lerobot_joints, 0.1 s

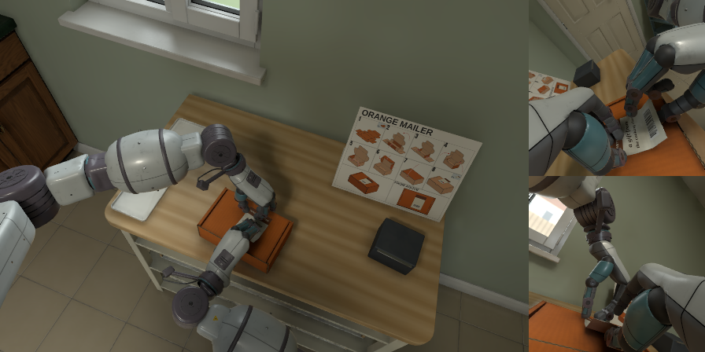R joints 58 28 -78 122 -48 -101 91, 626 -15 933, 77 -12 -63, 57 -31 76, 14, tips 23 34 154, 23 81 155, 9 55 93. L joints 86 33 -71 93 87 -68 -37, 702 -2 916, 1 6 -100, -2 100 6, 16, tips 21 -40 154, 30 -76 154, 6 -76 154. Torso joints 484. Base. Camera 224 -156 1823, 55 15 -82, 34 -94 6
{"right_j1.pos": 57.5, "right_j2.pos": 28.3, "right_j3.pos": -78.1, "right_j4.pos": 122.0, "right_j5.pos": -48.4, "right_j6.pos": -101.0, "right_j7.pos": 90.6, "right_grip.pos": 11, "right_thumb_x.pos": 22.5, "right_thumb_y.pos": 33.8, "right_thumb_z.pos": 153.8, "right_index_x.pos": 23.2, "right_index_y.pos": 81.0, "right_index_z.pos": 154.6, "right_middle_x.pos": 8.7, "right_middle_y.pos": 54.6, "right_middle_z.pos": 92.9, "left_j1.pos": 86.4, "left_j2.pos": 32.8, "left_j3.pos": -70.5, "left_j4.pos": 92.6, "left_j5.pos": 87.4, "left_j6.pos": -67.5, "left_j7.pos": -36.6, "left_grip.pos": 13, "left_thumb_x.pos": 21.0, "left_thumb_y.pos": -40.0, "left_thumb_z.pos": 153.5, "left_index_x.pos": 29.8, "left_index_y.pos": -76.1, "left_index_z.pos": 154.3, "left_middle_x.pos": 5.6, "left_middle_y.pos": -76.1, "left_middle_z.pos": 154.4, "t1.pos": 484.4, "forward.pos": 0.0, "left.pos": 0.0, "turn_left.pos": 0.0}

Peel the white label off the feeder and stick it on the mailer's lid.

{"right_j1.pos": 57.0, "right_j2.pos": 28.2, "right_j3.pos": -77.8, "right_j4.pos": 122.3, "right_j5.pos": -48.9, "right_j6.pos": -101.1, "right_j7.pos": 90.2, "right_grip.pos": 10, "right_thumb_x.pos": 22.8, "right_thumb_y.pos": 35.6, "right_thumb_z.pos": 153.8, "right_index_x.pos": 23.3, "right_index_y.pos": 80.3, "right_index_z.pos": 154.3, "right_middle_x.pos": 8.7, "right_middle_y.pos": 54.7, "right_middle_z.pos": 93.1, "left_j1.pos": 86.1, "left_j2.pos": 32.6, "left_j3.pos": -71.0, "left_j4.pos": 92.3, "left_j5.pos": 86.9, "left_j6.pos": -67.4, "left_j7.pos": -36.5, "left_grip.pos": 18, "left_thumb_x.pos": 20.9, "left_thumb_y.pos": -39.3, "left_thumb_z.pos": 153.3, "left_index_x.pos": 29.8, "left_index_y.pos": -85.0, "left_index_z.pos": 156.5, "left_middle_x.pos": 5.2, "left_middle_y.pos": -78.8, "left_middle_z.pos": 156.1, "t1.pos": 484.3, "forward.pos": 0.0, "left.pos": 0.0, "turn_left.pos": 0.0}
